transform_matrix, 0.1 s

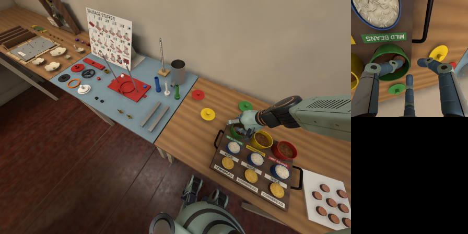R 401 106 79, 17 29 -94, 48 81 34, 38, tips 0 -26 145, 24 14 146, -24 14 146. Base. Camera 33 242 613, 42 24 -88, 50 -87 0
matrix: -0.860 0.482 0.166 0.401 0.510 0.809 0.291 0.106 0.006 0.335 -0.942 0.079; gripper: 0.038; thumb: 0.000 -0.026 0.145; index: 0.024 0.014 0.146; middle: -0.024 0.014 0.146
base: 0.000 0.000 0.000

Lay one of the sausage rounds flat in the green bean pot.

matrix: -0.861 0.482 0.165 0.401 0.509 0.809 0.294 0.106 0.008 0.337 -0.942 0.085; gripper: 0.042; thumb: 0.000 -0.031 0.147; middle: -0.024 0.013 0.146
